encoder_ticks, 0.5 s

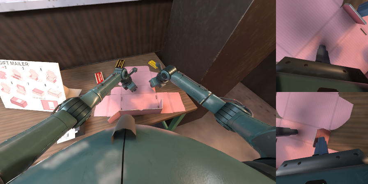R joints 40 27 -48 78 40 -63 10, 587 -157 840, 43 20 -88, 43 -90 1, 0. L joints 50 -5 -48 37 46 -60 -34, 593 -26 798, 21 -35 -92, -87 -50 -1, 0. Torso joints 464. Base. Head -5 52. Camera 102 -7 1385, 62 -6 -78, -9 -100 0
2500,2352,1498,2936,2504,1329,2159,0,2622,1994,1506,2471,2566,1367,1666,0,464,0,0,2048,1988,2636

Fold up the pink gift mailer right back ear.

2533,2320,1473,2849,2592,1344,1987,0,2624,1982,1508,2436,2571,1383,1649,0,463,0,0,2048,1988,2636
